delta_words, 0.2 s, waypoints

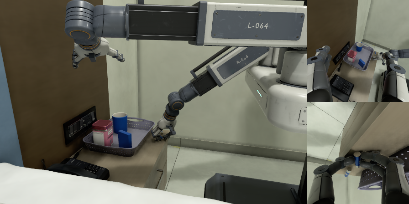R 37 503 1022, -25 91 34, -91 -9 -41, 11, tips 0 -15 130, 12 14 130, -12 11 131. L -179 81 734, -9 45 89, 99 -6 13, 126, tips 0 75 145, 12 -74 147, -12 -74 147. Camera 507, 0 29 96, 100 0 0

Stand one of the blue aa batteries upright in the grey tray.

R up 11 away 1 cw 1 tipleft 1 close 11t500507496i500498499m500495497 L right 0
